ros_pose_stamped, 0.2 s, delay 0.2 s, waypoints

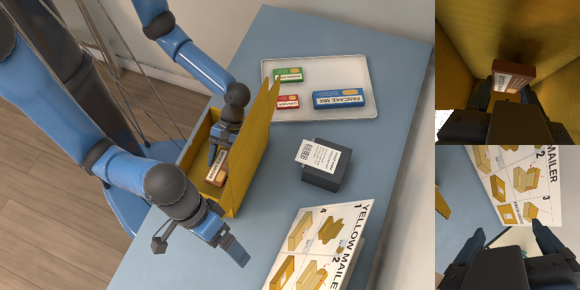R 572 -319 298, 51 -10 -85, 82 -23 52, 94. L 413 -52 49, 0 -64 -77, 100 0 0, 55. Base. Camera 711 -477 1123, -27 40 -88, 90 42 -10
right_pose: {position: {x: 0.5719, y: -0.3187, z: 0.2982}, orientation: {x: 0.763, y: 0.587, z: 0.177, w: 0.205}}
right_gripper: {position: 0.0940}
left_pose: {position: {x: 0.4131, y: -0.0522, z: 0.0493}, orientation: {x: 0.664, y: 0.665, z: -0.243, w: 0.240}}
left_gripper: {position: 0.0553}
base: {forward: 0.0000, left: 0.0000, turn_left: 0.000}

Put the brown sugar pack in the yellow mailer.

right_pose: {position: {x: 0.5718, y: -0.3188, z: 0.2982}, orientation: {x: 0.763, y: 0.587, z: 0.178, w: 0.205}}
left_pose: {position: {x: 0.4137, y: -0.0517, z: 0.0234}, orientation: {x: 0.663, y: 0.666, z: -0.242, w: 0.242}}
left_gripper: {position: 0.0743}
base: {forward: 0.0002, left: -0.0003, turn_left: 0.000}
